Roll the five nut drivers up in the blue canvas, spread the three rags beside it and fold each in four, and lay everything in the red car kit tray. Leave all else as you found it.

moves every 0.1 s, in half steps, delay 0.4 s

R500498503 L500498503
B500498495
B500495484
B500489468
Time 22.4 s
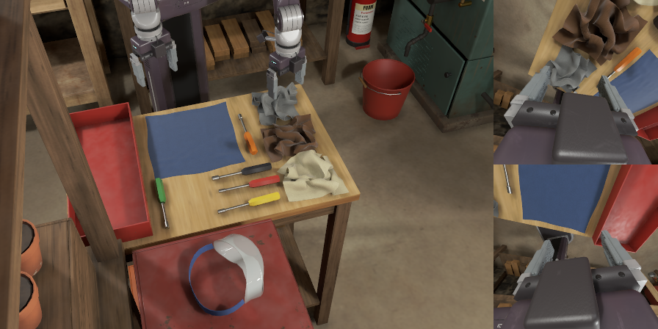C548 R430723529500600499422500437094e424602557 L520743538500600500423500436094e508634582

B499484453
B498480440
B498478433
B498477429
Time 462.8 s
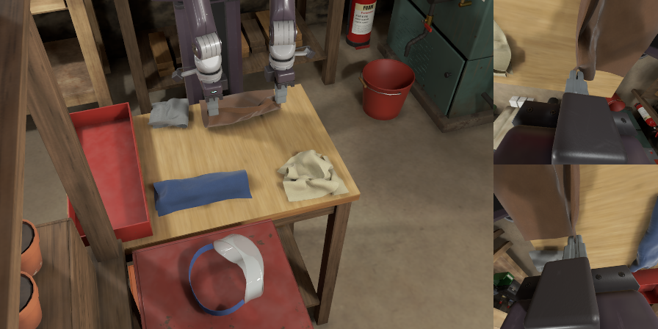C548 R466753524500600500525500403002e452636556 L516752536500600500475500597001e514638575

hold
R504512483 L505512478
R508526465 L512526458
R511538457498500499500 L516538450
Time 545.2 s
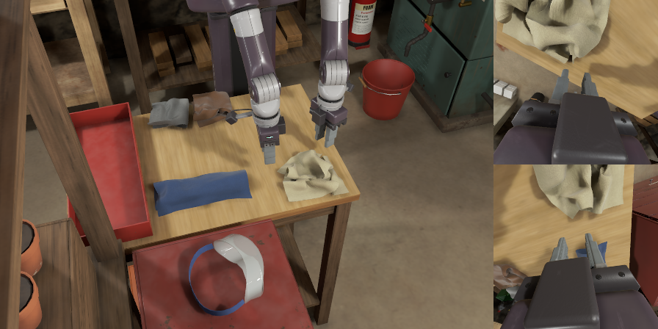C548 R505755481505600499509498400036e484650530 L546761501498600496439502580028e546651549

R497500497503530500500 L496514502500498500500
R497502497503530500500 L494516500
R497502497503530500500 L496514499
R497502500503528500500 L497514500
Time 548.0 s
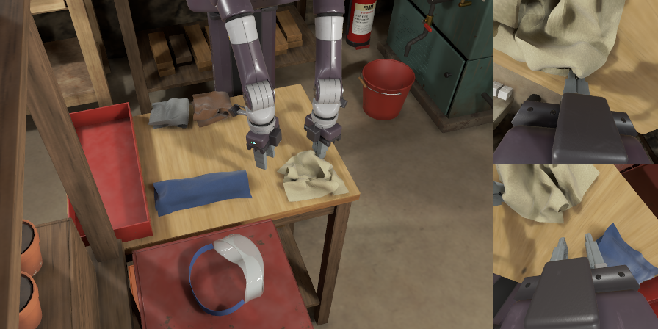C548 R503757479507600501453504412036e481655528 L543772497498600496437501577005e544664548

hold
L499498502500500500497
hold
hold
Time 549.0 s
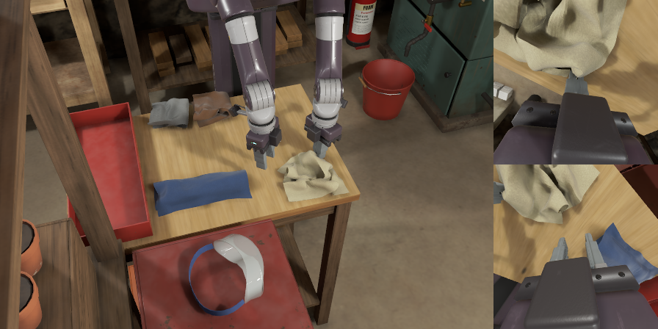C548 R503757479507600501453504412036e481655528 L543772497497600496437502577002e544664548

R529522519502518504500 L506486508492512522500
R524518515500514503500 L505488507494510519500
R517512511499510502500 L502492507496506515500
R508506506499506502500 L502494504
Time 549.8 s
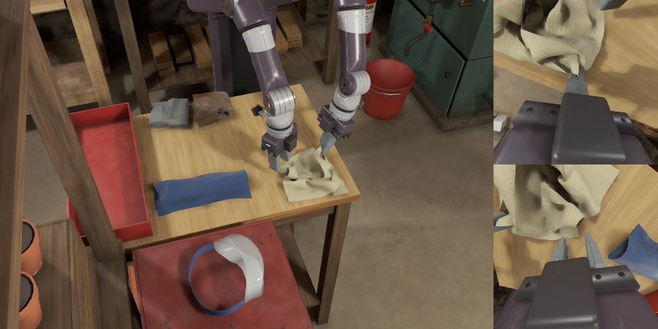C548 R514765484503600502435503424036e489664531 L545768499472595489447494585002e555660550

hold
hold
R500504503
R503512503
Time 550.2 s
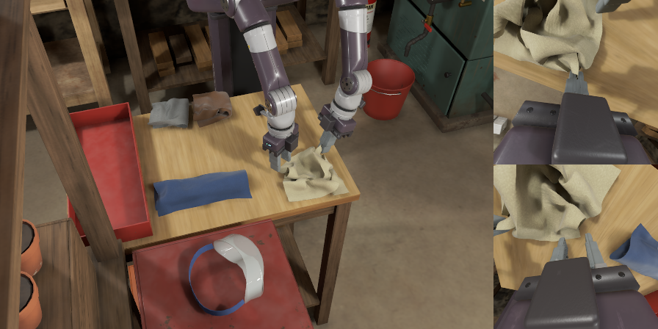C548 R514766484502600502435503424036e489664531 L545768499471595489448494585002e556660550

R505516504
R506516505
R503516505
R503512503
hold
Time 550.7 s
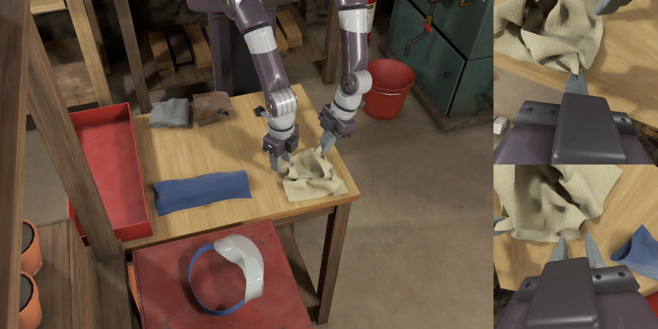C548 R514767484502600502435503424036e489666531 L545768499471595489448494585002e556660550

hold
hold
hold
hold
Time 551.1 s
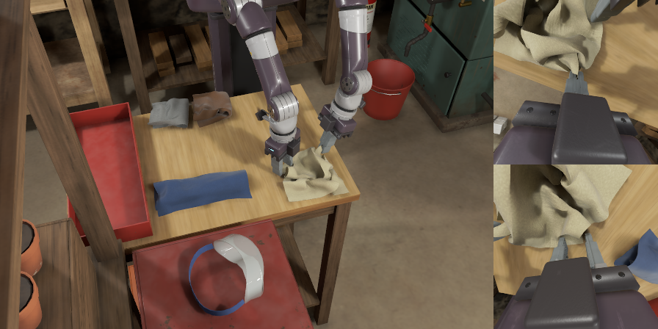C548 R516771485502600502435503424036e490670532 L545768499471595489448494585002e556660550

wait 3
R497500503
R497506503
R497510503
R500508503
R500508503
R500506503
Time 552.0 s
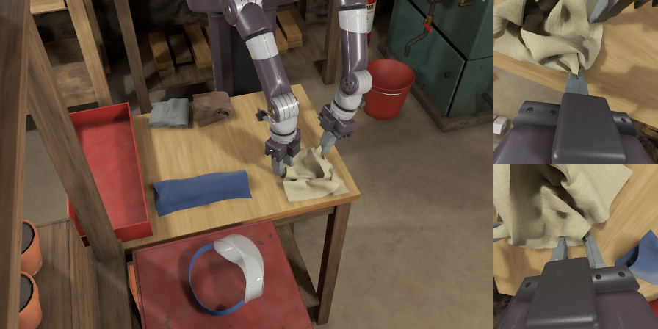C548 R516771484502600502435503424036e490670532 L545768499471595489448494585002e556660550

hold
hold
R499504504
hold
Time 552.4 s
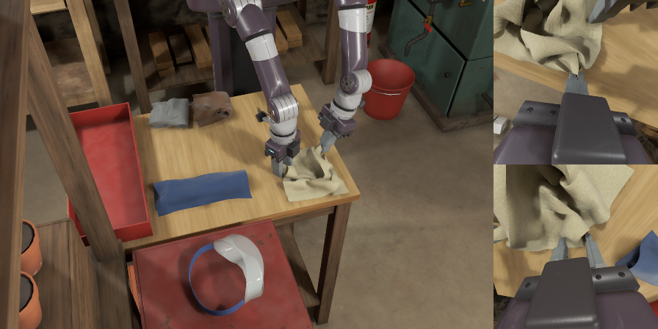C548 R516772484502600502435503424036e490672532 L545768499471595489448494585002e556660550

hold
hold
hold
hold
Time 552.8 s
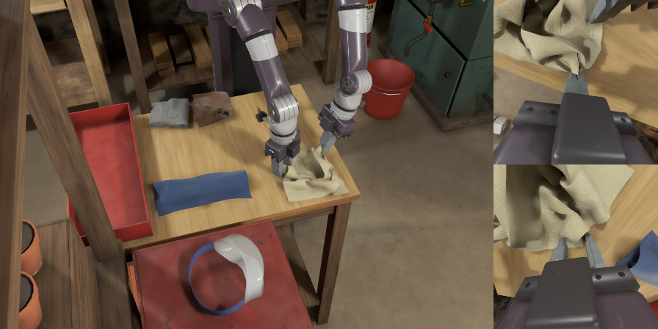C548 R516772484502600502435503424036e490671532 L545768499471595489448494585002e556660550

hold
R500506503
R500506503500500500500
hold
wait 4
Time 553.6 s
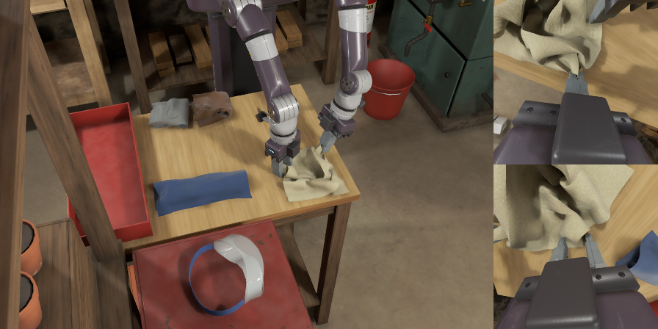C548 R516772484502600502435503424036e490671532 L545768499471595489448494585002e556660550

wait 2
R500504503500500500496
hold
R497504503500500500496
hold
R497506503500500500495
hold
R497506503500500500497
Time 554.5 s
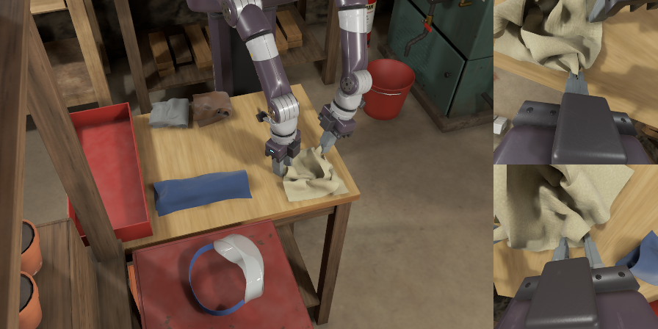C548 R516772484502600502435503424032e490671532 L545768499471595489448494585002e556660550

hold
R497506503499500502497
hold
hold
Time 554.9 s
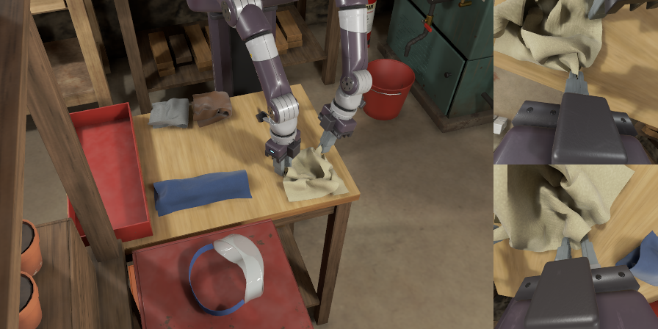C548 R516772484502600502435503424023e490672532 L545768499471595489448494585002e556660550

hold
R496506505500500500496
hold
hold
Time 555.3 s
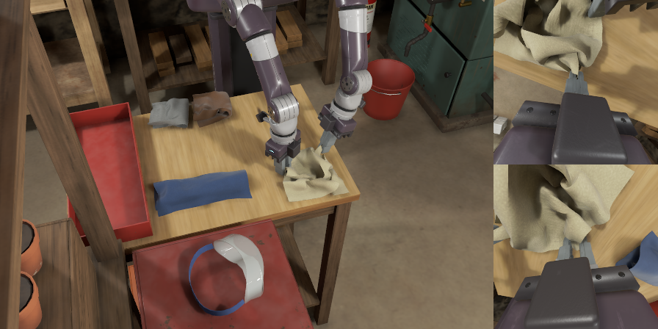C548 R516772484502600502435503424018e490671532 L545768499471595489448494585002e556660550

R496506505502500501497
hold
hold
R496506505499500502497
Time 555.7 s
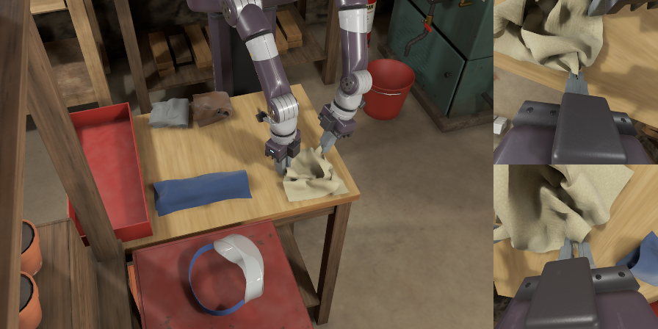C548 R516772484503600502435503424014e490671532 L545768499471595489448494585002e556660550

hold
hold
hold
R496506505500500500497
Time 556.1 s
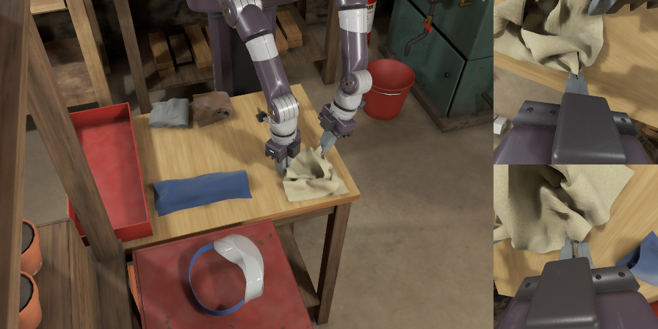C548 R516772484502600502435503424008e490672532 L545768499471595489448494585002e556660550

hold
R497508503502500501504
hold
R496506505500500500497
hold
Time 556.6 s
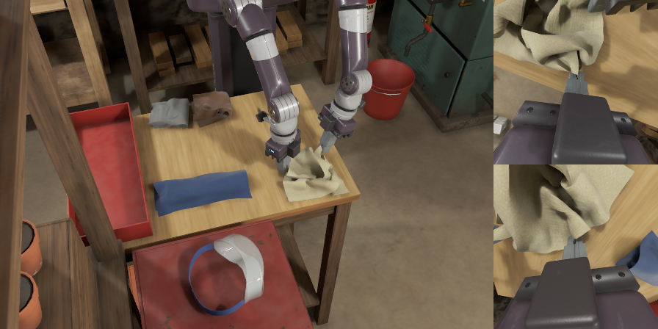C548 R516772484502600501435503424003e490671532 L545768499471595489448494585002e556660550

hold
hold
hold
hold
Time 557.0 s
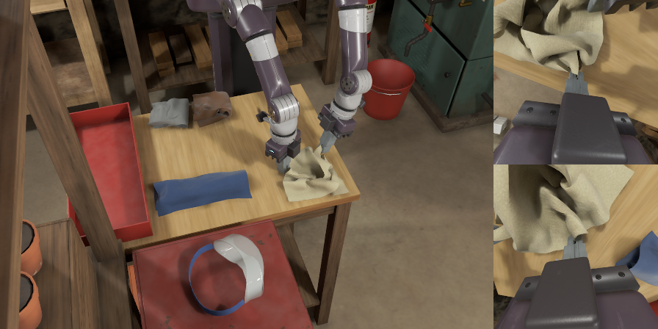C548 R516772484502600502435503424002e490671532 L545768499471595489448494585002e556660550

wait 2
R492488506500506500500 L500484503498506499500
R488468508500512500500 L503468505498510496500
R488448508500516497500 L505454507498512493500
R487440512501518496500 L506448508498514493500
R487440512501518496500 L506448508498514493500
R488444511503516497500 L505452507500510494500
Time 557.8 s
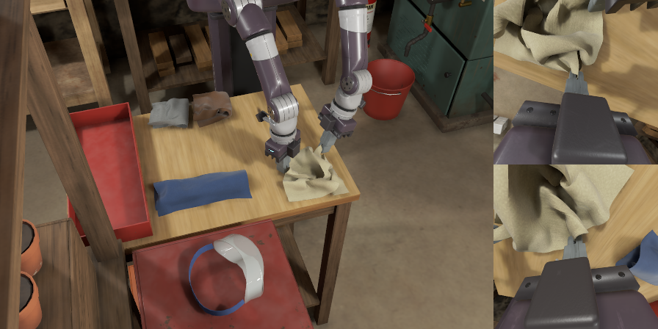C548 R515772485502600502433503425002e490670532 L545767499471595489449495586002e556659550

R488446511504516495500 L505452507498510496500
R488446511504516495500 L506452508498510496500
R488446511504516495500 L506452508501508496500
R490446512504516495500 L506452508501508496500
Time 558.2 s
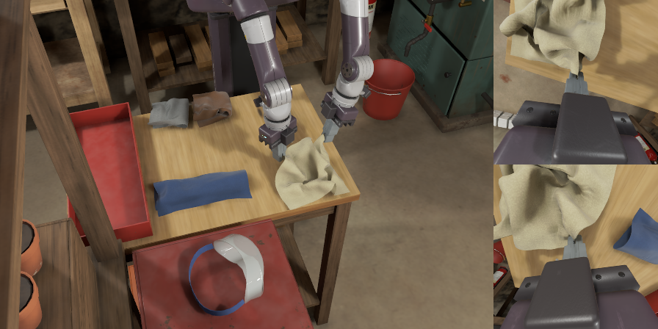C548 R513760486505600501425505434002e488654531 L547757501475596490457499591002e555649551

R490448512504516495500 L505452510501506496500
R490448512503514497500 L505452510498506496500
R491448514503514497500 L504452511498506496500
R491450514503512497500 L504452511500506497500
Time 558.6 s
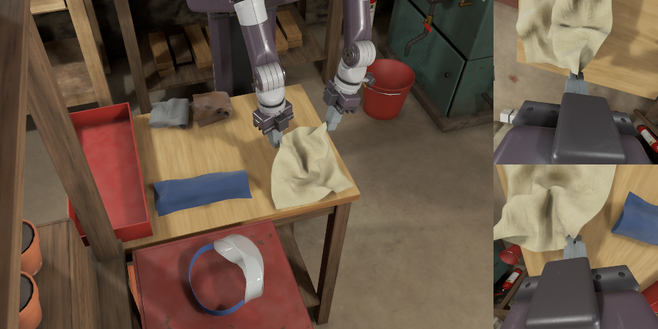C548 R510749488509600502418509444002e485642532 L548747502477597491463501593002e555640554

R491450516504512498500 L501452511501506498500
R492448519504512498500 L500450513500504497500
R492448519503512500500 L499448517500504497500
R492446522503512500500 L499446520500504497500
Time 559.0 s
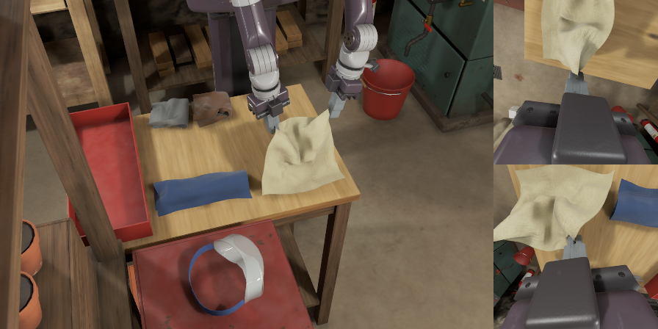C548 R508738491512599503412512453002e482632535 L550737503480598491468502595002e554631557

R491444523504512498500 L498444521501504498500
R491444523503512497500 L496446520501504498500
R491450523501510498500 L496450520501504498500
R492452522503510500500 L496452520500504497500
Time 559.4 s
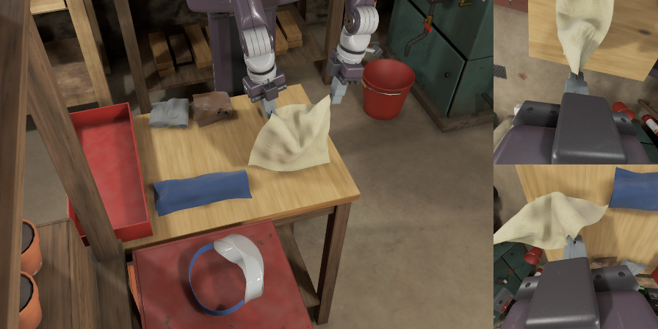C548 R507727494514599504409514461002e480622539 L550726506482598491471503596002e553623562

R493458520503508500500 L496456520501504498500
R494464519503508500500 L497462519501504498500
R496472515 L500472513
R497478510500504500500 L498480512
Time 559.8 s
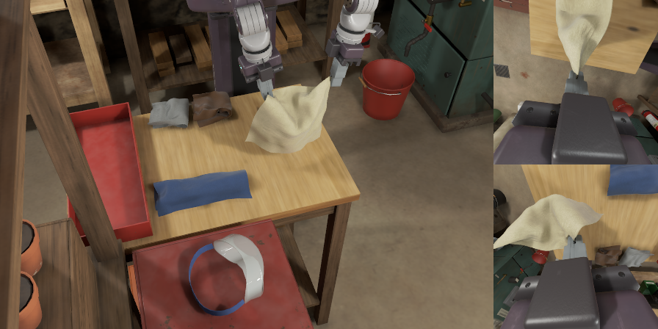C548 R505716499516599504406516470002e477613545 L549715510483598492473503596002e552614568

L499488507
hold
hold
hold
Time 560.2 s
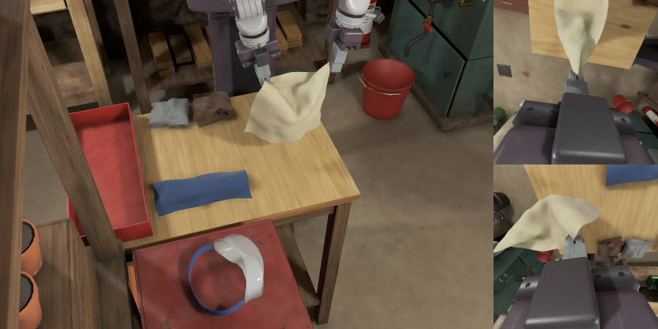C548 R504708502516599504405517475002e475607550 L549707514484598492475504597002e551609572

hold
hold
hold
hold
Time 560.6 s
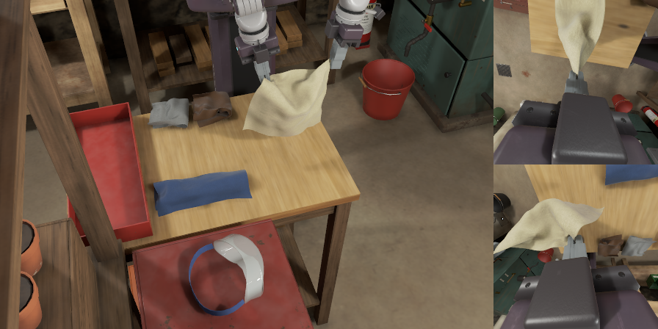C548 R503707503516599504404517476002e474606551 L549706514484598493475503597002e551608573

hold
hold
hold
hold
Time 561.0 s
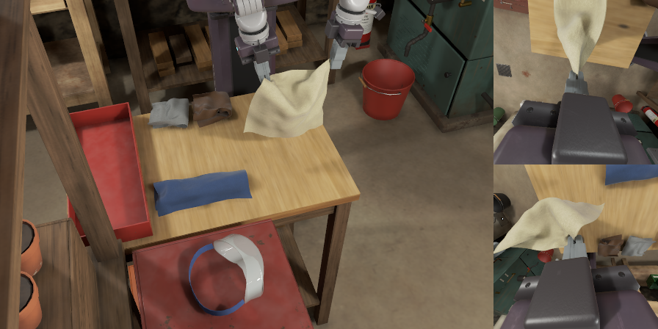C548 R503707503516599504404517476002e474606551 L549706514484598493475503597002e551608573

hold
hold
hold
hold
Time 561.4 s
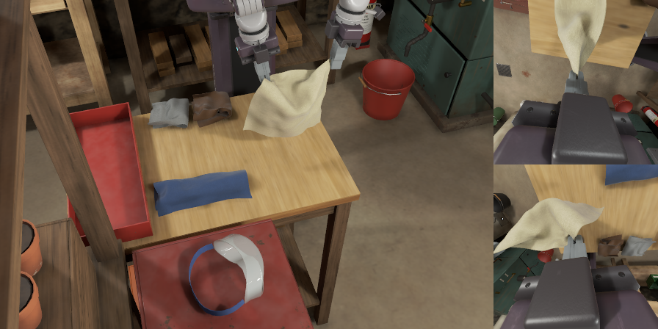C548 R503707503516599504404517476002e474606551 L549706514484598493475503597002e551608573

hold
hold
hold
hold
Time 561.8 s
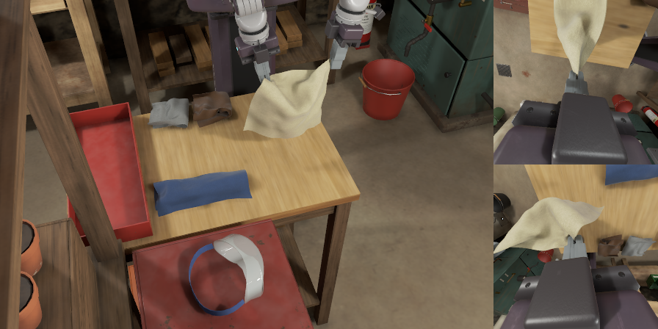C548 R503707503516599504404517476002e474606551 L549706514484598493475503597002e551608573

hold
hold
R501506496 L504504495
R503514487499502502500 L508512488499500502500
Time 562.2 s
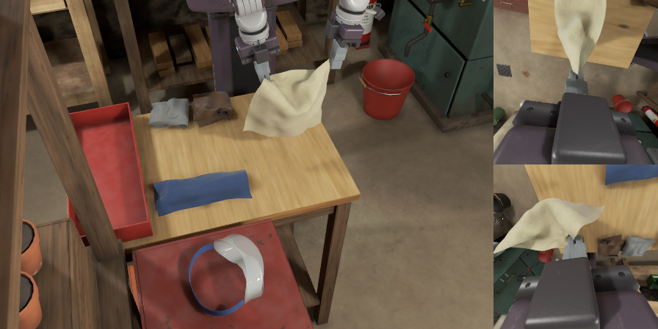C548 R503707503516599504404517476002e474606551 L549706514484598493475503597002e551608573

R504524480496502502500 L511520481
R505530478496500502500 L513526482497500503500
R504532483496500502500 L513528485
R503536484496500502500 L512530486499500502500
